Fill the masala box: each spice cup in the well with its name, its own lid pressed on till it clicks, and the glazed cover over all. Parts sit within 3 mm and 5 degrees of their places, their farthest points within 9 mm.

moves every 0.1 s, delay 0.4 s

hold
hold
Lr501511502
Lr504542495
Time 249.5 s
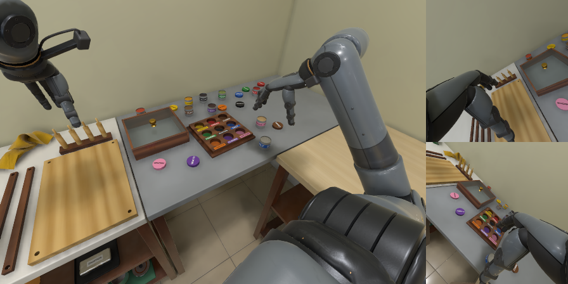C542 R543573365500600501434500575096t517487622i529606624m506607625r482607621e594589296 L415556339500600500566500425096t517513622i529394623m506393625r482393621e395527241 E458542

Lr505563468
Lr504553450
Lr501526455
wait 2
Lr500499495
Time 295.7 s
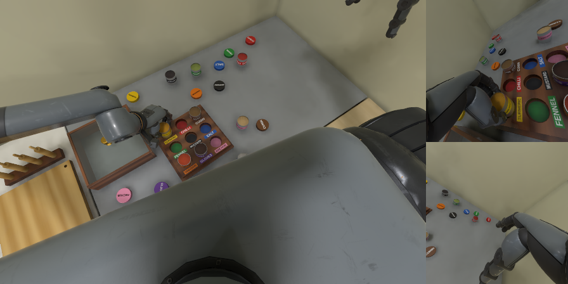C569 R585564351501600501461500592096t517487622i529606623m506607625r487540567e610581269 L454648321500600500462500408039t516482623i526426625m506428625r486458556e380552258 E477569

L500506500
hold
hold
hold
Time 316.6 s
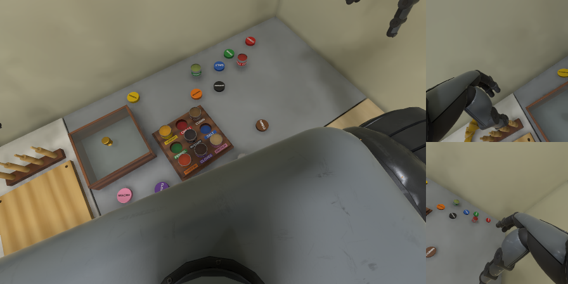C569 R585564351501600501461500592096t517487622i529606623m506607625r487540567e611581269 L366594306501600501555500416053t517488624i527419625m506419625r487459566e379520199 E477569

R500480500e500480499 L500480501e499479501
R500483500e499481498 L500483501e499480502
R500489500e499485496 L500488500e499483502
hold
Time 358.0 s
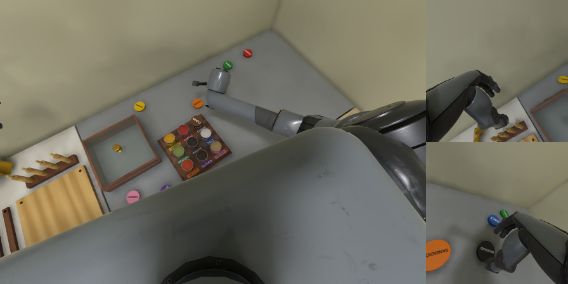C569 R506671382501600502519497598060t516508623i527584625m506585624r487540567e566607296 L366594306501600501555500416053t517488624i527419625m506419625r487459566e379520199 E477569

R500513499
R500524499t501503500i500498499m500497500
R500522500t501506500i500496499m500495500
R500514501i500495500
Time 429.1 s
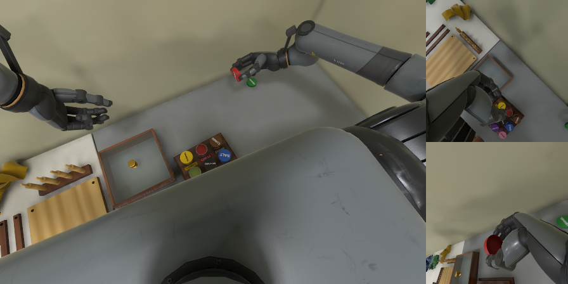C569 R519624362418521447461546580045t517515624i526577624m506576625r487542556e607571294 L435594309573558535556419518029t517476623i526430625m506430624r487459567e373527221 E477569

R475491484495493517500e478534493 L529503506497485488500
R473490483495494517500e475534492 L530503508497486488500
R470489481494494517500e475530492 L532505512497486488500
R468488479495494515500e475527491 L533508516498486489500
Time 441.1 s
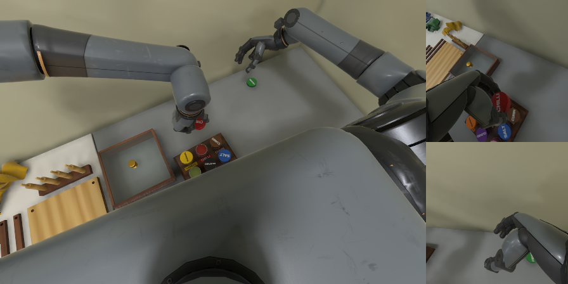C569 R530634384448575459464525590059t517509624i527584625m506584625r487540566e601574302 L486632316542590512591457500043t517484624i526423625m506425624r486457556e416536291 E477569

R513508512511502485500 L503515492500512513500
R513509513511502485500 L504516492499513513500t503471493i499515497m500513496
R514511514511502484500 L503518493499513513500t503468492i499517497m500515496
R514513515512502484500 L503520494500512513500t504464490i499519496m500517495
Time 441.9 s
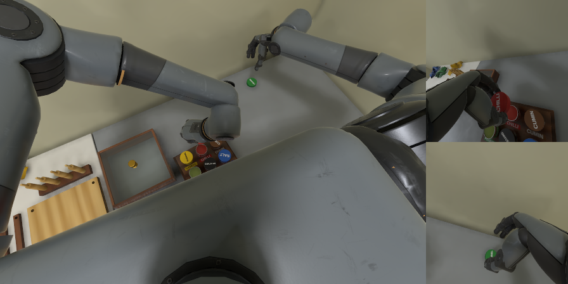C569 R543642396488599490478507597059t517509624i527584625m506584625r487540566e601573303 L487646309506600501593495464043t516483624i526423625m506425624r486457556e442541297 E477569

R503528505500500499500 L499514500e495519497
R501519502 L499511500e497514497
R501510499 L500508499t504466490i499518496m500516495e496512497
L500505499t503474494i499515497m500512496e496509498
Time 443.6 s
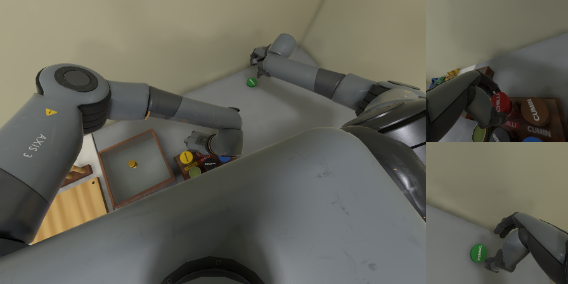C569 R548659402500600500481500598059t517509624i527584625m506584625r487540566e594583303 L487663307498600501590502457043t516483624i526423625m506425624r486457556e441563293 E477569

L499507500e498510496
L499507499e498510495
L500507500e498510495
L500507500e499510495
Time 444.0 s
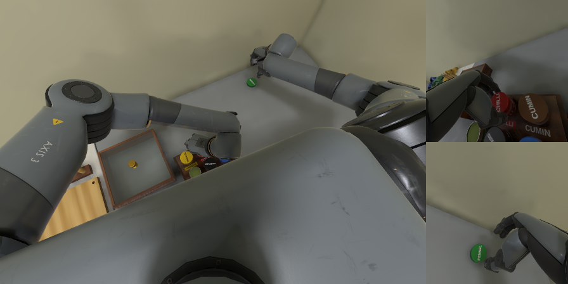C569 R548660402500600500481500598059t517509624i527584625m506584625r487540566e594583303 L487668307498600501590502457043t516483624i526423625m506425624r486457556e440570291 E477569

L500508499t504470492i499517496m500514496e499510495
Lt505467491i499518496m500516496
L499506500t505464489i498520496m500517495
hold
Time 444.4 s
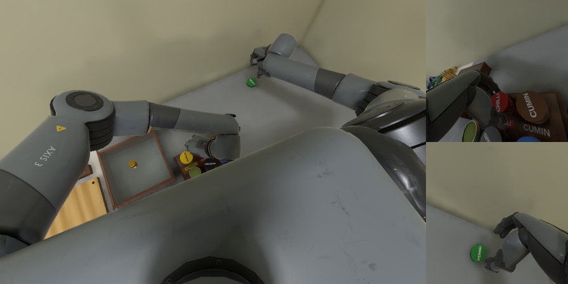C569 R548660402500600500481500598059t517509624i527584625m506584625r487540566e594583304 L487671308498600501590502457043t516483623i526423625m506425624r486457556e439574289 E477569

hold
R499505500 L499503500t503481496i499511498m500509498
R498510500500498500500 L499500500t500501500i500501500m500501500
R498511500500492500500 L500499500t500501500i500499500m500499500
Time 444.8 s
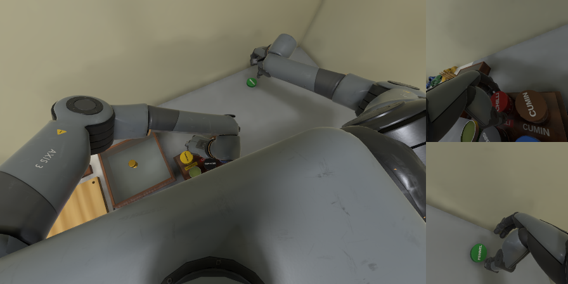C569 R548660402500600500481500598059t517509624i527584625m506584625r487540566e594583304 L487671308499600501590502457042t516483623i526423625m506425624r486457556e438575289 E477569

R498507500501486500500 L500497500t500501500i500498500m500498500
R500505499501483500500 Lt500501500i500498500m500498500
R500504499500482500500 L500496500t500501500i500497500m500498500
R499503500500482501500 L500489500t500507500i501494500m500494500r500501504
R499503500500483501500 L500479500t501505500m500494500r500502506
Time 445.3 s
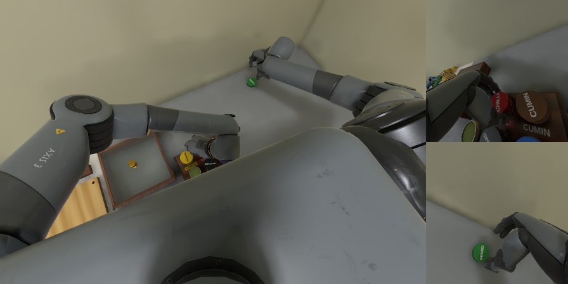C569 R548663402500600500473500596059t517509624i527584625m506584625r487540566e593583304 L487671307499600501590502457047t516486623i526422625m506424624r486457556e438574288 E477569

R500503500500483500500 L498467501i500498500r500502508
R500504500500482500500 L495457502
R499504500501482501500 L486454505r500500504e476473506
R498505499500483501500e490503508 L475457509e469472502
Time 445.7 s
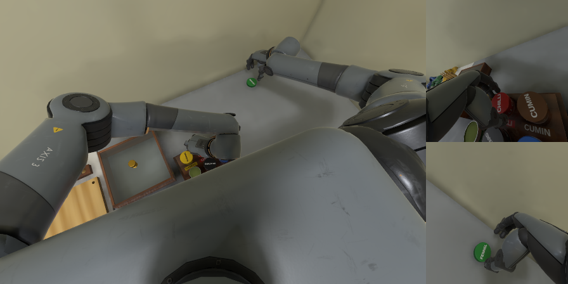C569 R548665402500600501449499586059t517509624i527584625m506584625r487540566e593576310 L487667307499600501590502457055t516489623i527417625m506419624r487458558e437571290 E477569

R498507499500487501500e489505506 L464465513e463471498
R498508499500493500500e491507502 L457474516t500499500r500500501
R499509499500497500500e493507501 L453479517
R500507499e495505501 L452481517
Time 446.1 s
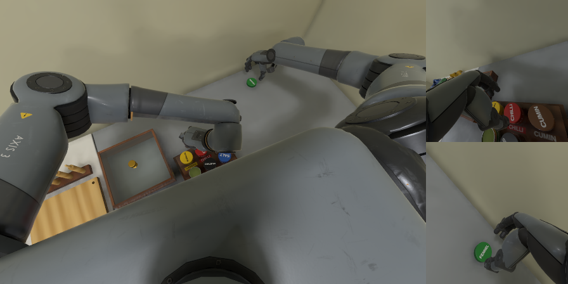C569 R548667402499600501429498570059t517509624i527584625m506584625r487540566e590574314 L483648309499600501590502457058t517491623i527416625m506416624r487460565e426559292 E477569

L452481517
R500501499 L452481516
R500501500 L452480513
L451479510
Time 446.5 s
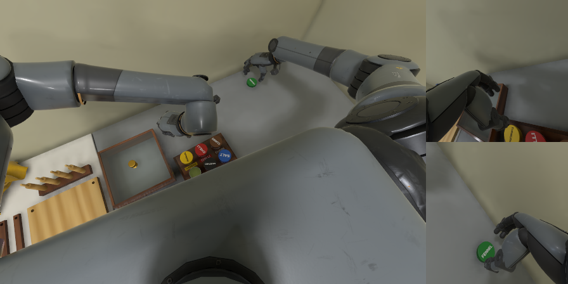C569 R548671402499600501422498563059t517509624i527584625m506584625r487540566e587577315 L464637316499600501590502457058t517491623i527416625m506416624r487460567e410547288 E477569

L450479506
L450479502
L451478498
L451478495
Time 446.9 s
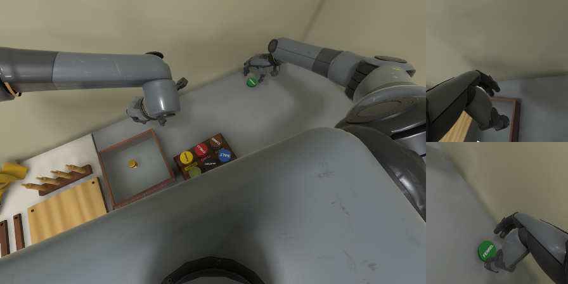C569 R548672402499600501422498563059t517509624i527584625m506584625r487540566e586577315 L446630322499600501590502457058t517491623i527416625m506416624r487460567e398539281 E477569

L452478493
L452479490
L452478488
L452478486
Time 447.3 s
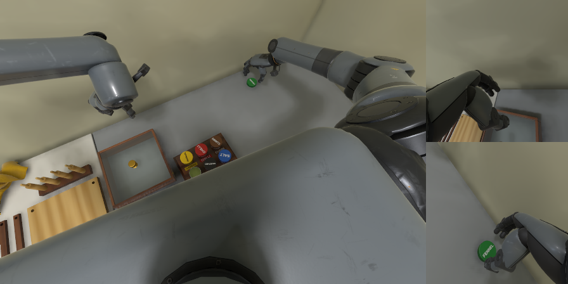C569 R548672402499600501422498563059t517509624i527584625m506584625r487540566e586578315 L422619323499600501590502457058t517490623i527416625m506416624r487460567e383527261 E477569

L453478484
L454478483
L455478482
L456479481
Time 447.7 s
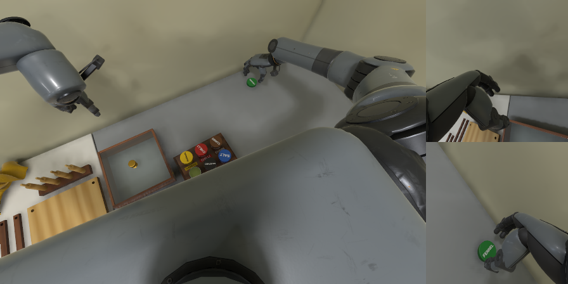C569 R548672402499600501422498563059t517509624i527584625m506584625r487540566e586578315 L403611320499600501590502457058t517490623i527416625m506416624r487460567e377523246 E477569

L461482482
L468485485
R500500500 L476489489
L484492492
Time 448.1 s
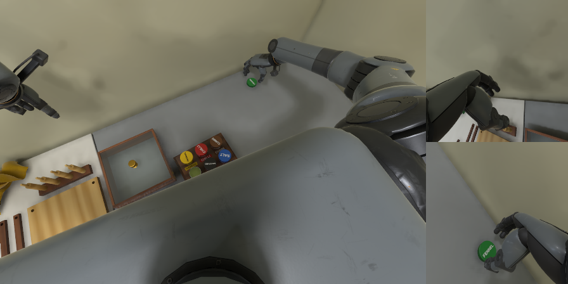C569 R548671402499600501422498563059t517509624i527584625m506584625r487540566e586578315 L380600312499600501590502457058t517490623i527416625m506416624r487460567e375519220 E477569

L492496496
hold
hold
hold
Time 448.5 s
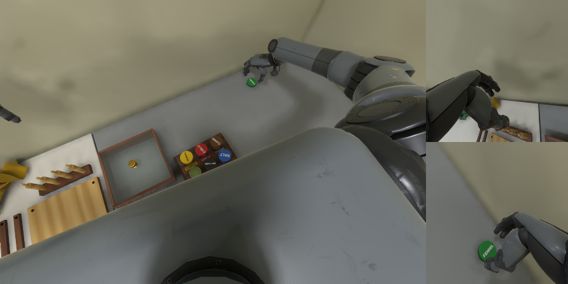C569 R548671402499600501422498563059t517509624i527584625m506584625r487540566e586578315 L369595307499600501590502457058t517490623i527416625m506416624r487460567e376519212 E477569

hold
R500512500
R500523500t500503500i500497500m500497500
R500522500t500505500i500495500m500495500
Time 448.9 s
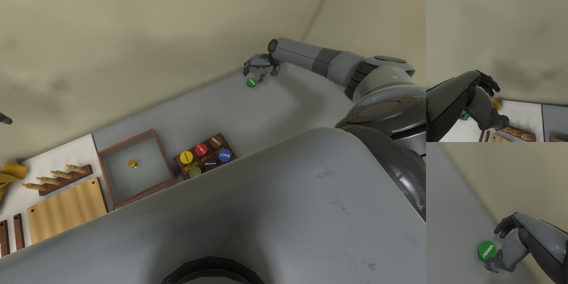C569 R548671402499600501422498563059t517509624i527584625m506584625r487540566e586577315 L366594306498600501590502457058t517490623i527416625m506416624r487460567e376519210 E477569

R500515500m500495500
R500509500t500504500i500495500m500495500
R500505499t500504500i500495500m500495500
R500502499t500504500i500495500m500494500
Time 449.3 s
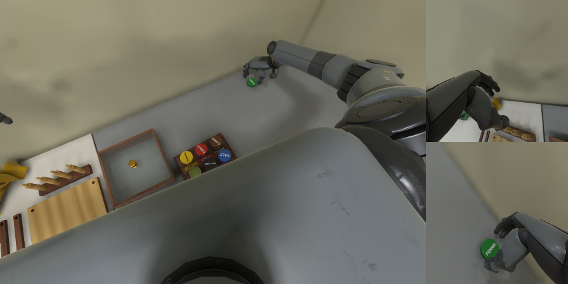C569 R548676402499600501422498563058t517509624i527583625m506584625r487540566e583581316 L366594306498600501590502457058t517490623i527416625m506416624r487460567e376519210 E477569

Rt500499500i500495500m500499500
Rt500502500i500499500m500498499
R501502500t501508499i500498499m500496498r500501499
Rt501514498i500496499m500494498r500500497
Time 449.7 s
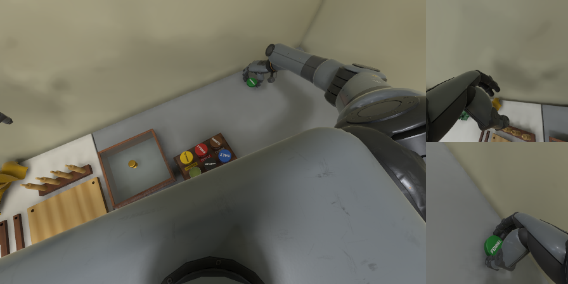C569 R548681402499600502422498563047t517514624i526577625m506577625r487540566e579584316 L366594306498600501590502457058t517490623i527416625m506416624r487460567e376519210 E477569

Rt501515498i500495499
Rt501515498i500494499m500493499r500500497
R499501500r500500497
R499500500t500514498r500500497
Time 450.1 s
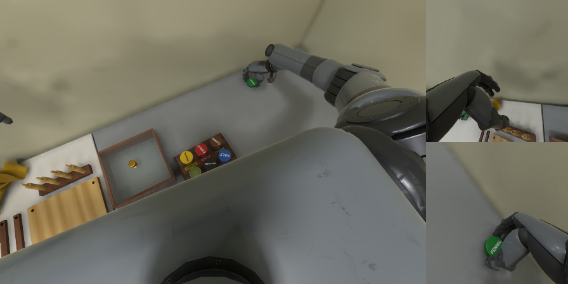C569 R548681402499600501422498563046t517513624i526575625m506576625r487540566e579584316 L366594306498600501590502457058t517490623i527416625m506416624r487460567e376519210 E477569

R500498500r500500497
R501495500
R501488501r500501497
R500479500500499500500
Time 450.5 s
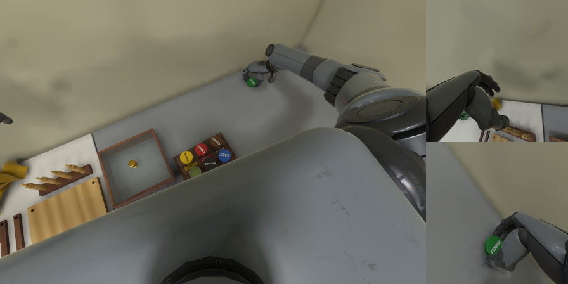C569 R548681402499600501422498563044t517515623i526575624m506576625r487540562e578584316 L366594306498600501590502457058t517490623i527416625m506416624r487460567e376519210 E477569

R498465498500495500500
R495456496500490500500t502514498r500501499e524474499
R486455489500486500500e521473499
R476460481500484501500
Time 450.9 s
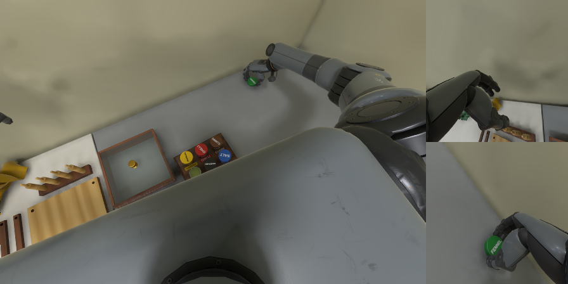C569 R548679402499600501422498563044t516515623i526575624m506576625r487540559e581582315 L366594306498600501590502457058t517490623i527416625m506416624r487460567e376519210 E477569

R468472474500482501500
R463486470499481500500
R462495470499481500500
R463498470500482500500
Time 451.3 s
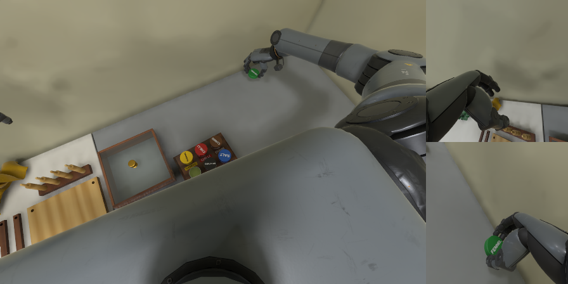C569 R544660398499600502413498549044t517515623i526575624m506576625r487542557e592570314 L366594306498600501590502457058t517490623i527416625m506416624r487460567e376519210 E477569

R466500469500482500500e496501504
R469500469499481501500
R472499468499481501500
R474499467500482500500
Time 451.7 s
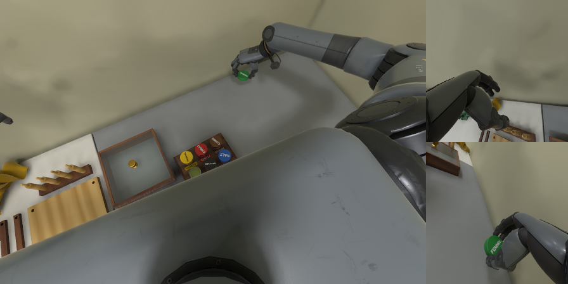C569 R528654386499600501403499523044t517515623i526575624m506576625r487542557e593570314 L366594306498600501590502457058t517490623i527416625m506416624r487460567e376519210 E477569

R476500465500482500500
R477500465500482500500
R479500465500481500500
R481500464500481500500
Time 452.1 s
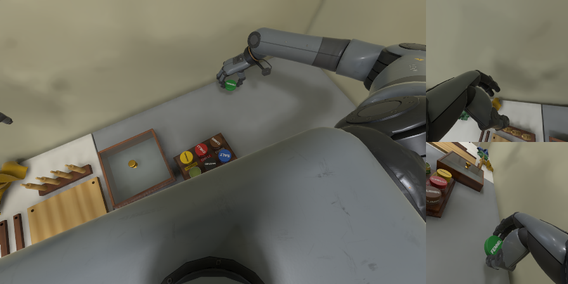C569 R515654372498600500400498495044t517515623i526575624m506576625r487542557e591570315 L366594306498600501590502457058t517490623i527416625m506416624r487460567e376519210 E477569

R482500463499482500500e495502503
R483500463499482500500e494501504
R485500461500481500500
R485500460500482500500
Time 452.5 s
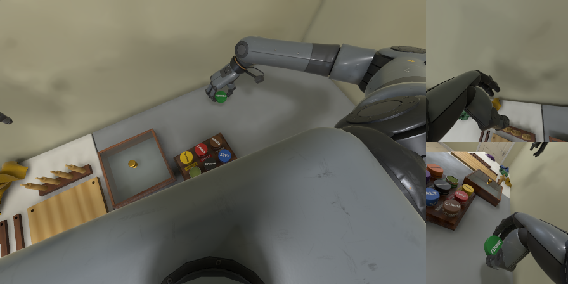C569 R506654358499600501404499471044t517515623i526575624m506576625r487542557e590572315 L366594306498600501590502457058t517490623i527416625m506416624r487460567e376519210 E477569

R485499459499482500500
R487500458500481500500
R487500457500482500500
R487500456500482500500
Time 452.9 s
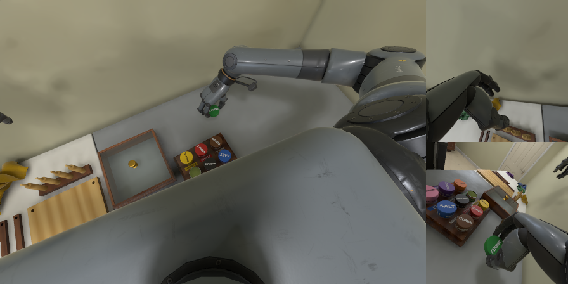C569 R499654342499600500416499446044t517515623i526575624m506576625r487542557e588573316 L366594306498600501590502457058t517490623i527416625m506416624r487460567e376519210 E477569

R486500454499482500500
R486500451499482500500
R485500449500482500500
R485501450500483500500
